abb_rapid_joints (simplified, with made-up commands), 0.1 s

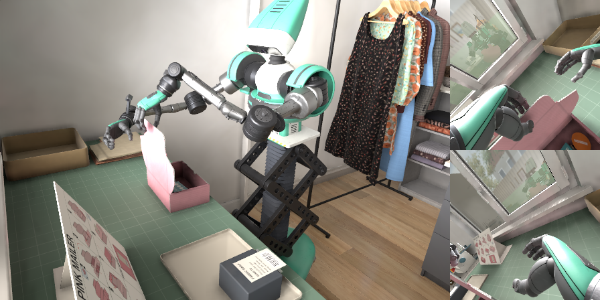R joints 49 36 -30 62 118 -49 3, 660 -187 938, 0 96 -27, 100 0 0, 56, tips 15 12 125, 21 82 125, 4 82 125, -12 82 122, -27 85 109. L joints 81 14 -56 84 42 -89 41, 604 -14 1036, 0 0 -100, -98 22 -1, 22, tips 15 -29 124, 21 -66 125, 4 -65 125, -13 -65 121, -28 -67 109. Torso joints 240. Base. Camera 991 1095 1440, -50 -77 -39, -85 53 3
T_ROB_R: MoveAbsJ [48.7,36.5,-30.2,61.8,118.4,-49.3,3.0], v10, fine, tool0;
T_ROB_R: g_MoveTo 55.6;
T_ROB_R: Set_thumb [15.1,11.7,124.6];
T_ROB_R: Set_index [20.9,82.2,125.3];
T_ROB_R: Set_middle [3.8,82.4,125.0];
T_ROB_R: Set_ring [-12.4,82.3,121.7];
T_ROB_R: Set_little [-27.5,84.8,109.4];
T_ROB_L: MoveAbsJ [81.0,13.8,-55.6,83.5,42.3,-89.3,40.7], v10, fine, tool0;
T_ROB_L: g_MoveTo 21.9;
T_ROB_L: Set_thumb [15.1,-28.9,124.0];
T_ROB_L: Set_index [20.9,-66.5,125.0];
T_ROB_L: Set_middle [4.3,-65.1,124.8];
T_ROB_L: Set_ring [-12.9,-65.2,121.4];
T_ROB_L: Set_little [-27.9,-67.0,109.2];
Set_torso [239.6];
Set_base [0.0,0.0,0.0];

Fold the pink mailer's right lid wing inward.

T_ROB_R: Set_thumb [15.3,11.8,124.6];
T_ROB_R: Set_index [20.8,82.7,125.3];
T_ROB_R: Set_middle [3.9,82.8,125.1];
T_ROB_R: Set_ring [-12.4,82.5,121.7];
T_ROB_R: Set_little [-27.4,84.8,109.5];
T_ROB_L: g_MoveTo 15.8;
T_ROB_L: Set_thumb [15.0,-31.9,124.0];
T_ROB_L: Set_index [20.9,-62.4,125.0];
T_ROB_L: Set_middle [4.3,-61.1,124.8];
T_ROB_L: Set_ring [-12.9,-60.2,121.4];
T_ROB_L: Set_little [-27.9,-62.0,109.2];
Set_base [0.1,0.0,0.0];
